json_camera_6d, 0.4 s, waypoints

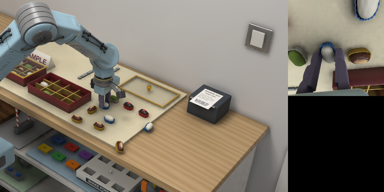R -149 29 1685, -8 84 54, -52 42 -74, 26. Camera 1850, 8 -84 -54
{"arm": {"position": [-0.149, 0.029, 1.685], "rotation": [0.848, 0.338, -0.409, -0.525, 0.425, -0.738], "gripper": 0.026}}

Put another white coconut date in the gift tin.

{"arm": {"position": [-0.148, 0.020, 1.680], "rotation": [0.848, 0.337, -0.410, -0.525, 0.426, -0.736], "gripper": 0.025}}
